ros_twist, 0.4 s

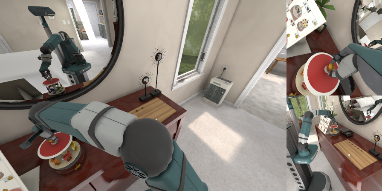R 295 604 216, 0 0 -100, 39 92 0, 10, tips 10 30 125, 19 64 126, 6 45 69. Base. Camera 27 174 675, 80 0 -60, 0 -100 0

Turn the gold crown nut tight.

twist: {linear: {x: 0.000, y: 0.000, z: 0.000}, angular: {x: 0.00, y: 0.00, z: 0.00}}
gripper: {position: 0.014}
thumb: {thumb_x: 0.003, thumb_y: -0.031, thumb_z: 0.003}
index: {index_x: -0.007, index_y: 0.028, index_z: 0.006}
middle: {middle_x: 0.000, middle_y: 0.000, middle_z: 0.000}
cmd_vel: {linear: {x: 0.000, y: 0.000}, angular: {z: 0.000}}
